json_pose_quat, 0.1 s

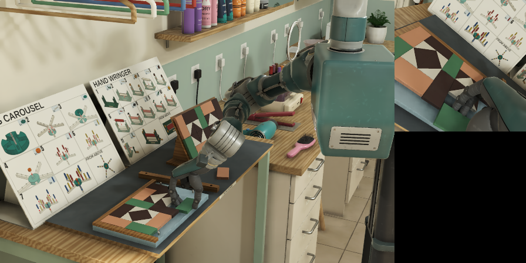R 416 -83 921, 2 0 -100, 94 -34 1, 31, tips 13 20 125, 24 65 126, 6 66 125, -10 43 56, -22 41 51. Base. Camera 245 1249 1609, 10 -93 -34, -99 -11 1
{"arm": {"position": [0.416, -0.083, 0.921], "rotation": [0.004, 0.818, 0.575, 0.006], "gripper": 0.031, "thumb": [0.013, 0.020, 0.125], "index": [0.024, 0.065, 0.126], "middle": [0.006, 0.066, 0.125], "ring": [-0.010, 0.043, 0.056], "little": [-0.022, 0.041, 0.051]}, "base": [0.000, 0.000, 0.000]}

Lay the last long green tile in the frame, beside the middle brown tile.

{"arm": {"position": [0.417, -0.080, 0.921], "gripper": 0.016, "thumb": [0.014, 0.028, 0.123], "index": [0.024, 0.061, 0.124], "middle": [0.006, 0.062, 0.124], "little": [-0.021, 0.041, 0.052]}}
